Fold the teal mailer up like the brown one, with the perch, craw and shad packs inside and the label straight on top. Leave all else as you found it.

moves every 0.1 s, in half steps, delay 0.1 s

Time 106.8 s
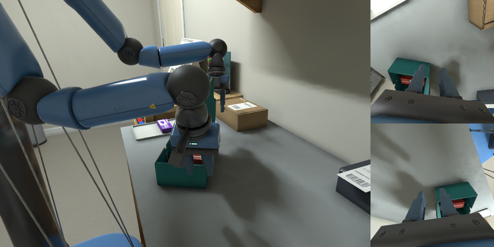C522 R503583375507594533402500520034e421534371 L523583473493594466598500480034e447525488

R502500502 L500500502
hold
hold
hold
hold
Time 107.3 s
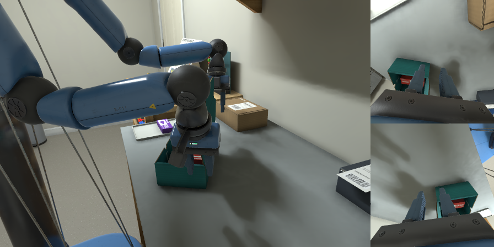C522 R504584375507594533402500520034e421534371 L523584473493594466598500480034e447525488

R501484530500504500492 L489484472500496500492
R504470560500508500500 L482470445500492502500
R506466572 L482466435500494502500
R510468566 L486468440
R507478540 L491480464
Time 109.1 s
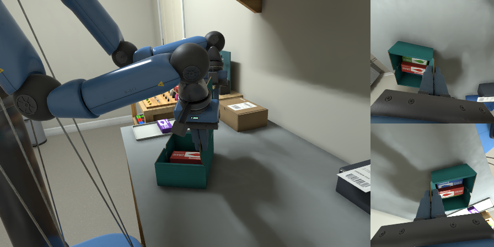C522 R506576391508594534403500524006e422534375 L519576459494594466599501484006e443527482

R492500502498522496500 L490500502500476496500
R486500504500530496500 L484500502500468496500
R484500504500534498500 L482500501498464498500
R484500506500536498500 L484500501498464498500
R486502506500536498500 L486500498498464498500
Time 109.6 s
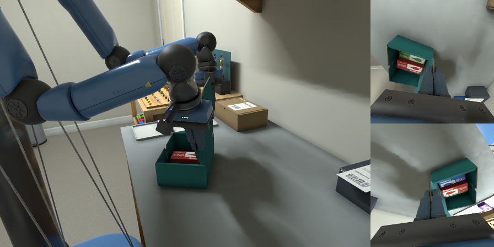C522 R503576392518594530411502546006e413537376 L516576459505594466600498510006e432533483

R488500508500536496500 L486500496498464496500
R488500508500536496500 L486500496498464496500
R486502510500536498500 L486500496498464498500
R488502510502536498500 L484502495498464498500
R488502510502536496500 L486500492498464498500
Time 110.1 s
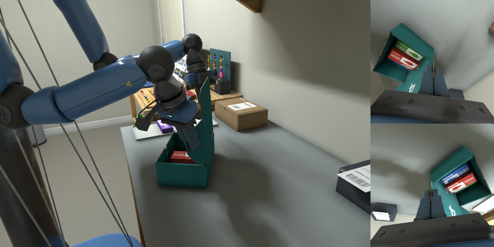C522 R499576394530593522432504573006e403539378 L512576458519593468590496543006e421537483

R490502510502536496500 L488502492496464498500
R492502512502536498500 L488502492496464498500
R492502512502536498500 L488502492498464498500
R492502512502536496500 L488502490496466498500
R492502512502534496500 L488502490496466498500
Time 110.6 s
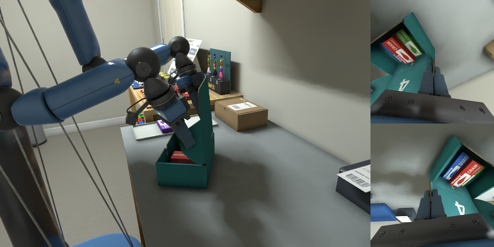C522 R497577397538591513458505591006e398540378 L509577457531592474573495569006e413539482

R494502512504534496500 L490502490496464498500
R494502514504536496500 L490502490496464498500
R496502514504536496500 L492502488496464498500
R498502514504536498500 L492502488496464498500
R498502514504536498500 L494502488496466498500
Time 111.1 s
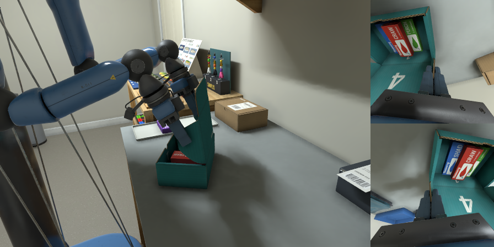C522 R496577401545589500495503600006e395540378 L506577454542590484542497591006e405540482

R498502514504536496500 L494502488494466498500
R500502512504534496500 L496502488494464498500
R500504512504532494500 L496502488494466496500
R492510508502520484500 L490510494494480486500
R484516504497506472500 L482516501493494472500
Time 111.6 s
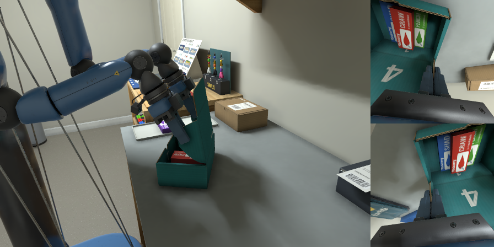C522 R495578404548587488527499596006e394540379 L504578450549587494511501599006e400540483

R478520503493498466500 L478520505493502466500
R478522503493496466500 L480520507493504466500
R482522501493496464500 L482522507495504464500
R486524500491498464500 L486524506495502464500
R488526498491498464500 L488524506495502464500
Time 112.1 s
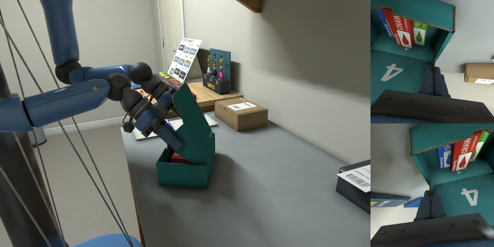C522 R491582405571568484524497597006e382540372 L500583451572568488514502599006e384539489

R488526498491496466500 L490524506495502466500
R490522498493498472500 L492520506495500472500
R492518498495500478500 L494514504495500478500
R494516498497502480500 L496512502497500480500
R496514498498502484500 L496512500496500484500
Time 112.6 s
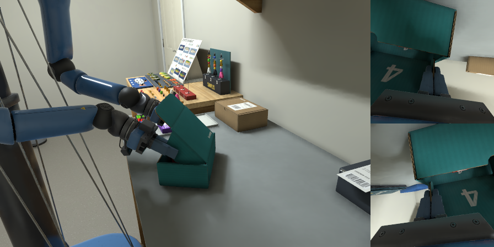C522 R488588405588544482521498598006e378539367 L497588452588544484516502599006e376538493

R498508498500500492500 L498508498
hold
hold
R500500498500500500522
hold
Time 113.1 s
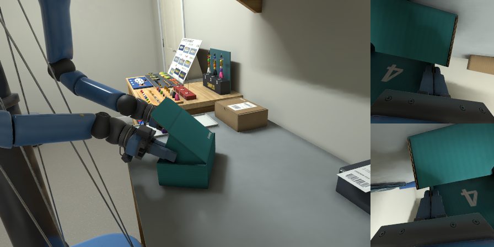C522 R488590405591538482521498598006e378539367 L497590452591537483517502599006e376537494

L500500502500500500500
hold
L500500500
hold
R500498502
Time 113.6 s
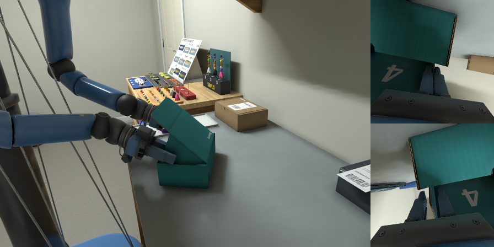C522 R488590405591538481521498598028e378539367 L497590452591538483517502599006e376537494

R478480505
R450454510
R446450510
R460464507
R478480493514504514500
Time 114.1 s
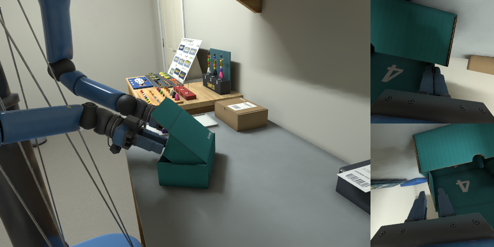C522 R479582407591538482521497598028e375538361 L497590452591538483517502599006e376537494

R489492474533506531500
R495496468543506541500
R493494468545506545500
R491492470547506545500
R489490472547506545500
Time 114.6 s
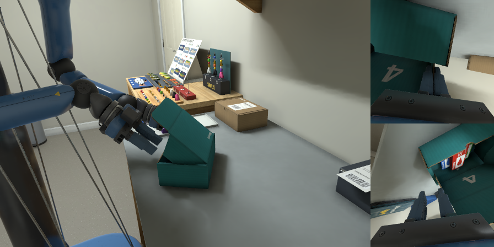C522 R475579399569572498533471590028e364535363 L497590452591538484517502599006e376538494

R491488478547504545500
R494486486547504543500
R494486496551504534500
R498486508559504522500
R500486514562504514500
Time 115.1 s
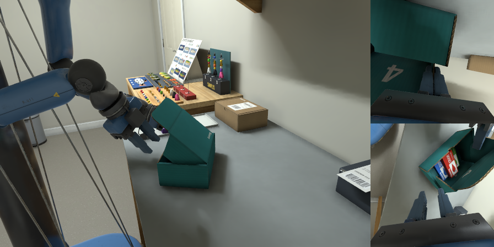C522 R473575396543583536550445567028e369538377 L497590452591538484517502599006e376537494

R500484516562504512500
R501480518562504512500
R503478520562506510500
R505478520564506510500
R505476518564506512500
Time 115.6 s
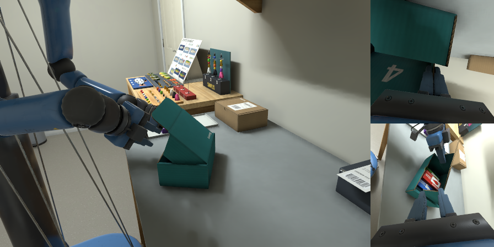C522 R474571400539557573558424529028e374539381 L497590452591538484517502599006e376537494

R504474516562504512500
R502476516562504510500
R502482510544504507500
R502492504518502503500
hold
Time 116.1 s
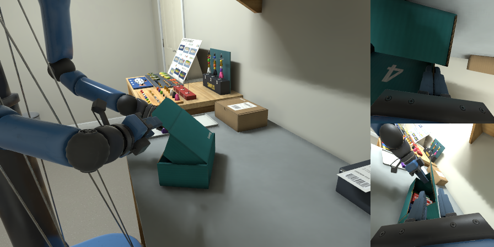C522 R475565404538518590565425487028e380540381 L497590452591538484517502599006e376537494

hold
R509502536514484498496
R518502567526470497472 L500498500500500500522
R516502550518478497500
L502500500
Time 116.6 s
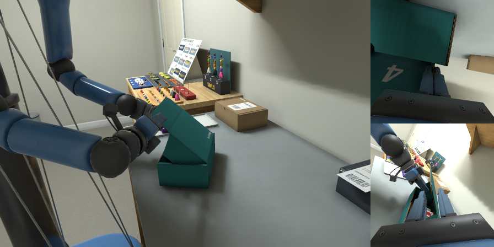C522 R477565413526507596566426487028e387540378 L497590452591538484517502599006e376538494

hold
R498498500500500500500
hold
hold
hold
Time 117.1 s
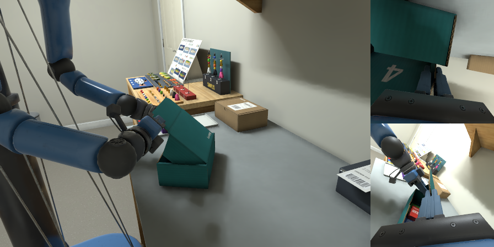C522 R478565413525506597566426487002e389540377 L497590452591537483517502599027e376537494

hold
hold
L496496500
R502498500500500500500 L472472505
L450450510
L454452507
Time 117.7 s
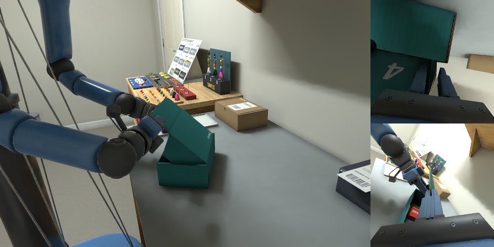C522 R478565413525506597566426487002e389540377 L494587453591538484517502599028e374537495

R500500500500500498500 L470468509500498502500
L491486526500494510500
L507498546501488518500
L514500554503486524500
L512500552503488526481
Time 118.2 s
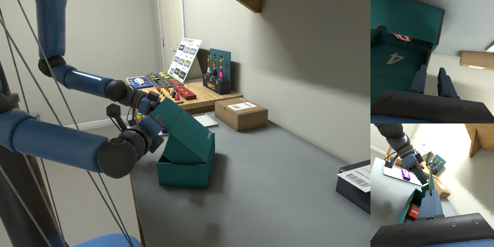C522 R478565413525506597565425488002e389540377 L488580459589544488512503599028e365534498

L518502553505492528500
L528504555511500534500
L537506535517520531500
L542510507519542523500
L544512493521554517500
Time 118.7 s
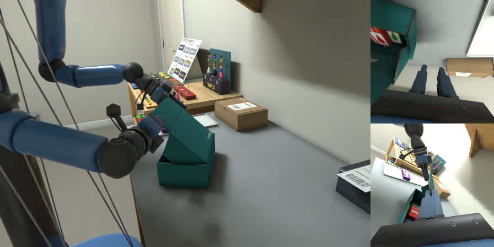C522 R478565413525506597565425488002e389540377 L496581473571569491516496599011e376538486

L544512487520556515500
L544512485520556515500
L544512487520556515500
L544512489521556517500
L542512489521556517500
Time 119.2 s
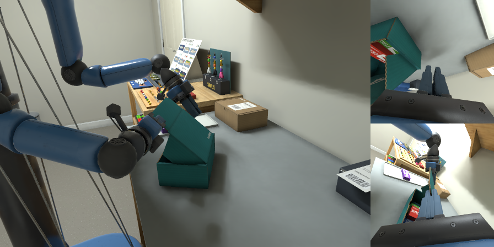C522 R478565413525506597565425488002e389540377 L507585470553581474561486578009e396540484

L542512491520556515500
L542512491520556515500
L541514481518556515500
L541518467516556515500
L536524447510554514500
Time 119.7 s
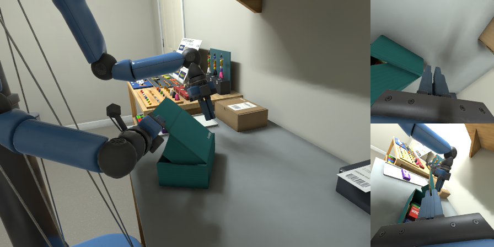C522 R478565413525506597565425488002e389540377 L519589465520593470595488527009e430533483

L532530421500548512500
L525534407496542512500
L513532406496534510500
L503530408496528508500
L487528402498518504500
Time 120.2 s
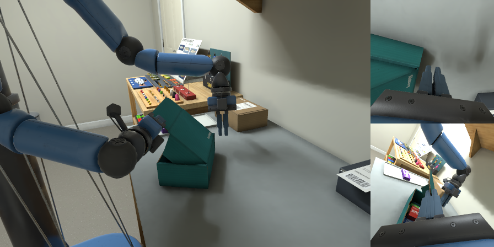C522 R478565413525506597565425488002e389540377 L526597445498594467599498489009e450522476

L467526393
L457522413
L465510453
R500500500 L477504483498500500500
L490502496
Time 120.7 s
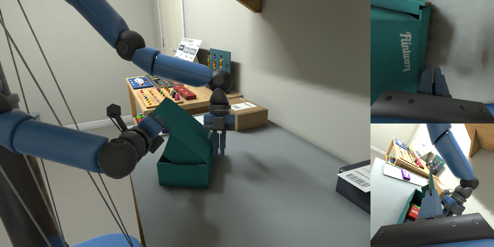C522 R478565413525505597565425487002e389540377 L519602422494594467598500481009e451519466

hold
hold
R496508500495500474500
R490518502490500450500
R488522502488502440500
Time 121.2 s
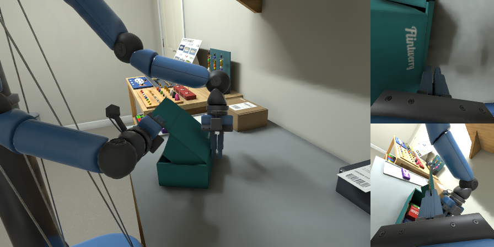C522 R477566413525505597559420489002e389540377 L518603421494594466598500481008e450520466

R490524502488502438500
R494524502488500438500
R496524502488500438500
R498524500488502438500
R500524500488502438500
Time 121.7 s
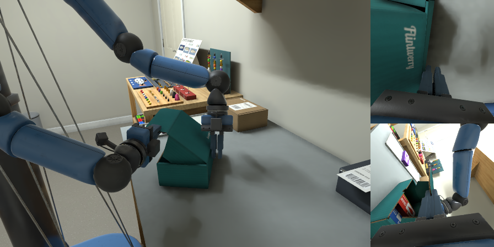C522 R474573414527500596502400499002e389540377 L518603421494594466598500481008e450520466

R504524500488502438500
R506524500488502438500
R508524500488502438500
R510522498488502438500
R512520498488502440500
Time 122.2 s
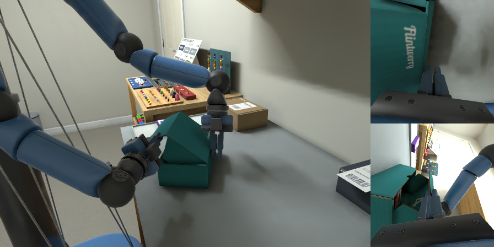C522 R475578414525495597451413509002e394540376 L518603421494594466598500481008e450520466

R512518498488502446500
R498518500498502486500
R482518505505502528500
R476516505507502548500
R478510505510502554500
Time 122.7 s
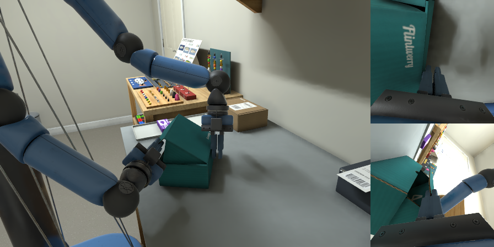C522 R473583414525494597436424512002e396540375 L518603421494594466598500481008e450520466

R492490502510502552500
R506470500510502550500
R512460498510502550500
R512462498509502546518
R508476500505502528500
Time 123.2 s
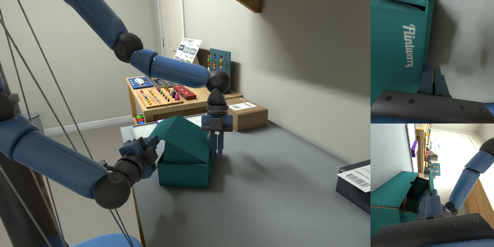C522 R472579414526498596474404505002e390540377 L518603421494594466598500481008e450520466

R504492500502502510500
hold
hold
R500498500
R500496494500500502500
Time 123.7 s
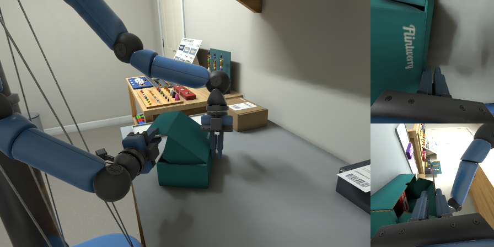C522 R473576414527499596486401503020e389540377 L517603421493594466598500481009e450520466

R499488462502500512500
R496480436505500520500
R497486452502500514500
R499494482500500506500
hold
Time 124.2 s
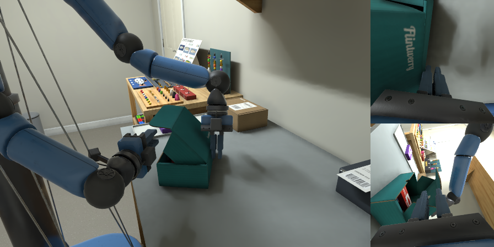C522 R473573405527500596496400501020e390540377 L517603421494594466598500481009e450520466

hold
R498500502
hold
R496492500490494494510
R492478496467486483500
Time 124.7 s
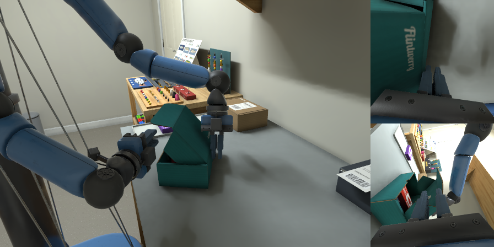C522 R473573405527501596496400502020e390540377 L517603421494594466598500481009e450520466

R490468494453482475500
R488466494449480476500
R488468496449478476500
R490470500449478474500
R494476506453478471500
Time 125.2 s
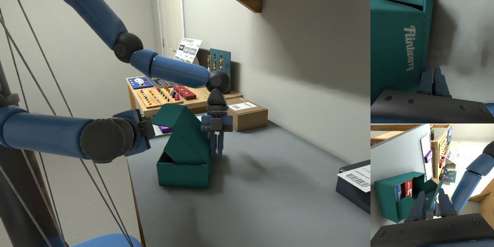C522 R470564403514539591471414541030e387540378 L517603421494594466598500481009e450520466

R496482510457474471500
R496488514459472469500
R499490520459470467500
R499492522459470467500
R501494524459472467500
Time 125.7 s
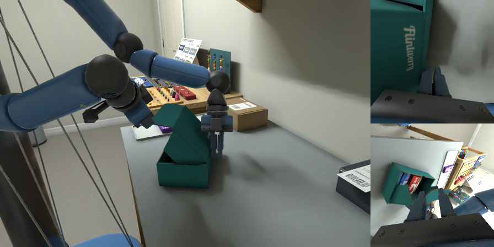C522 R469560407509570571436450559030e387540377 L517603421494594466598500481009e450520466

R501496524459472467500
R503496524459470467500
R505498528461472465500
R505502536463474463500
R505508544463474463500
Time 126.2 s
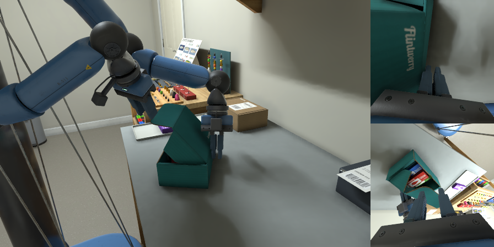C522 R470560415520588543413497548030e386540376 L517603421494594466598500481009e450520466

R508512550463476461500
R508514554463476461500
R508514554463474461500
R507510540471480469500
R503504518488490484500
